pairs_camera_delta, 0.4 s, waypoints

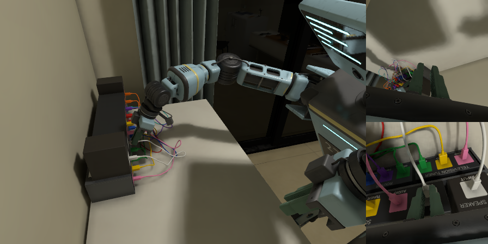R -184 69 826, -46 79 40, 24 54 -80, 11. L 192 145 386, -37 54 76, -63 45 -63, 14. Base. Camera 1433, -2 -83 -56

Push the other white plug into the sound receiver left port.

R: position x=-15 y=+4 z=-3 rotation rx=+0.0 ry=-0.2 rz=+0.1 grip=-11 | L: position x=-1 y=+1 z=+0 rotation rx=+0.0 ry=+0.1 rz=-0.1 | base forward=+0 left=+0 turn_left=+0.0
